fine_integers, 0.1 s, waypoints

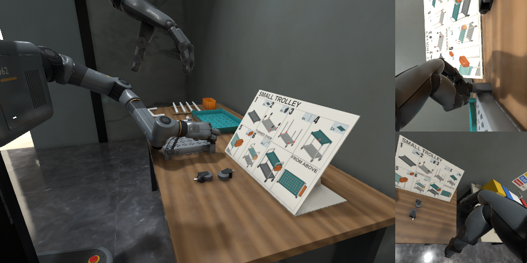R 499 -152 383, -1 0 -100, 97 -26 -1, 96, tips 17 -13 122, 29 106 123, 6 107 125, -18 107 121. L 683 172 72, 56 65 -51, -83 48 -30, 22, tips 15 -26 123, 25 -60 124, 6 -69 125, -14 -43 56. Base. Camera 501 -656 413, 14 93 -35, 99 -15 0
49878,-15176,38286,-24868,-19120,48,9600,1685,-1270,12194,2906,10597,12349,560,10700,12461,-1797,10679,12108,68287,17183,7201,-12118,17390,3016,2155,1507,-2649,12304,2473,-6043,12409,560,-6866,12503,-1361,-4328,5582,0,0,0

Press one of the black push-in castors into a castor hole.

50097,-15137,38193,-24858,-19112,80,9600,1682,-1267,12195,2905,10594,12350,560,10697,12462,-1797,10676,12109,68189,17129,6107,-12094,17576,3107,775,2107,-6249,10804,2373,-4343,11709,560,-4834,11682,-1350,-4332,5574,-1,1,-4
